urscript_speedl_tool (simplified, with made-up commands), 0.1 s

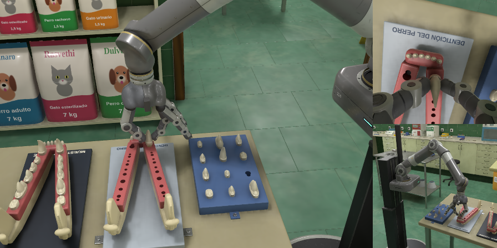R -119 705 926, 1 100 1, 97 -1 23, 11, tips 0 -18 175, 30 105 171, 0 17 177, -30 105 171. Base. Camera 1754, -1 59 81, 100 2 0

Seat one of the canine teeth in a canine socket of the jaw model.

speedl(in_tool([-0.007, 0.002, 0.028, 0.00, 0.00, 0.00]), a=5)
rq_move(255)
set_thumb([0.000, 0.000, 0.000])
set_index([0.000, 0.000, 0.000])
set_middle([0.000, 0.000, 0.000])
set_ring([0.000, 0.000, 0.000])
set_base([0.000, 0.000, 0.00])
